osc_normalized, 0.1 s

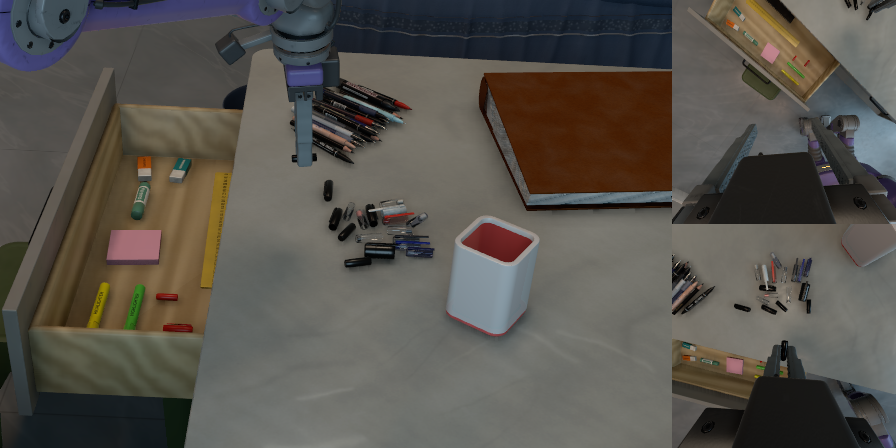R 623 -17 308, 10 3 -99, -60 -79 -9, 9. L 400 248 533, 0 0 -100, 0 -100 0, 80. Camera -150 -820 979, 59 57 -57, 72 -70 5

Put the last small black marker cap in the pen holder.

[0.050, -0.146, 0.007, -0.009, -0.006, 0.024, 0.84, 0.000, 0.000, 0.000, 0.000, 0.000, 0.000, -1.00]
